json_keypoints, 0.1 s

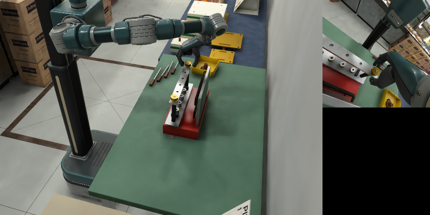R 543 26 192, 0 2 -100, -100 1 0, 38, tips 15 20 124, 24 73 125, 6 74 126, -10 40 64, -22 40 58. Base. Camera 733 -1131 918, -20 74 -65, 96 27 1
{"arm": {"points": [543.3, 23.6, 311.8, 572.6, 25.9, 191.9, 514.4, 26.5, 191.8], "thumb": [15.0, 20.0, 124.2], "index": [24.3, 72.6, 125.2], "middle": [6.4, 73.8, 125.6], "ring": [-10.1, 40.3, 64.3], "little": [-22.0, 39.8, 58.2]}, "base": [0.0, 0.0, 0.000]}

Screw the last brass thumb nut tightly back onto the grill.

{"arm": {"points": [543.4, 27.6, 312.4, 568.5, 42.8, 192.4, 517.9, 13.7, 192.4], "thumb": [15.2, 20.1, 124.3], "index": [24.3, 72.2, 125.0], "middle": [6.4, 73.6, 125.5], "ring": [-10.1, 40.0, 65.7], "little": [-21.0, 39.8, 59.2]}}
